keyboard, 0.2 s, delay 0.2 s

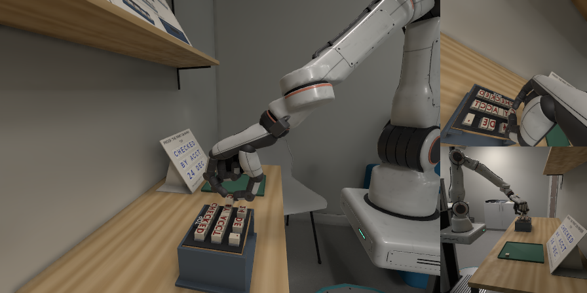R 17 244 478, -7 100 5, -87 -8 48, 4, tips 24 48 155, 25 83 157, 9 64 89, -15 61 80, -31 59 73. Base. Camera 379, -1 24 97, 100 3 0

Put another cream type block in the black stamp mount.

> d2 f5 s22 q4 x4
